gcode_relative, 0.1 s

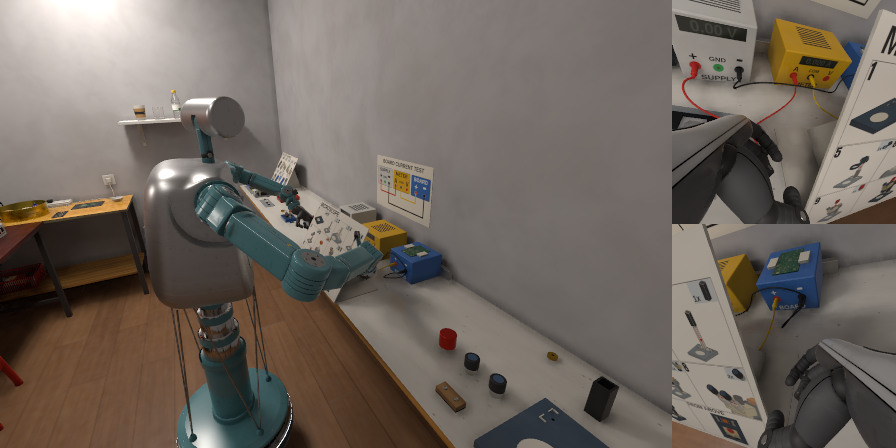R 474 -190 115, -34 76 -56, 87 2 -50, 22, tips 17 21 107, 17 73 108, 7 44 74. L 465 283 116, -31 -77 -56, -87 -2 50, 22, tips 16 -21 107, 17 -73 107, 6 -44 74. Base. Camera 14 -1095 698, 38 85 -36, 91 -42 -4

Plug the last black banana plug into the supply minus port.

T1 G91 G1 X-3.0 Y5.4 Z-5.3 A0.0 B0.0 C0.0 S14.7
T1 M100 (thumb) 0.0 1.0 0.0
T1 M100 (index) 0.0 -1.2 0.0
T2 G91 G1 X-3.4 Y-8.8 Z-4.8 A0.0 B0.0 C0.3 S14.6
T2 M100 (thumb) 0.0 -1.0 0.0
T2 M100 (index) 0.0 1.5 0.0
